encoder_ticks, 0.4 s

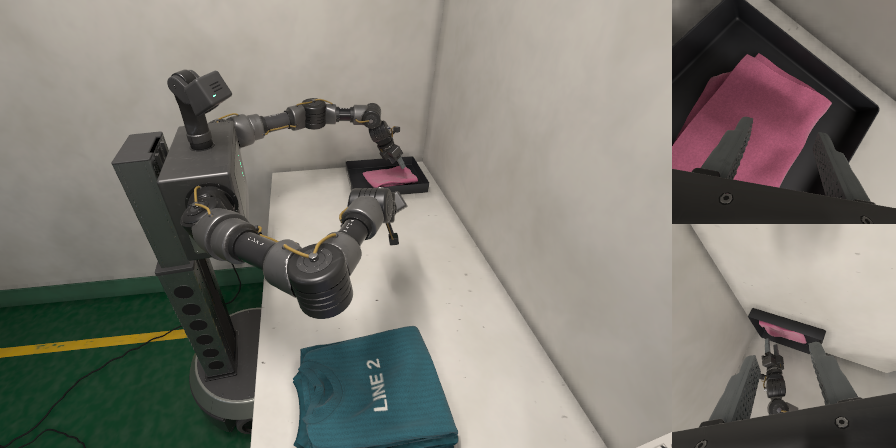R joints 107 57 -99 117 -37 7 57, 555 -181 269, 38 70 -61, -86 2 -52, 49. L joints 90 25 -96 45 -60 -14 -52, 794 371 111, 51 14 -85, 34 -94 4, 60. Torso joints 686. Base. Camera 249 -970 875, 14 78 -61, 98 -20 -3
3262,2695,923,3384,1624,2132,2696,49,3077,2338,953,2558,1369,1894,1455,60,686,0,0,2048

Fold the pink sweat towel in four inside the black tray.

3262,2695,923,3384,1624,2133,2696,49,3073,2363,1010,2583,1302,1886,1588,62,686,0,0,2048
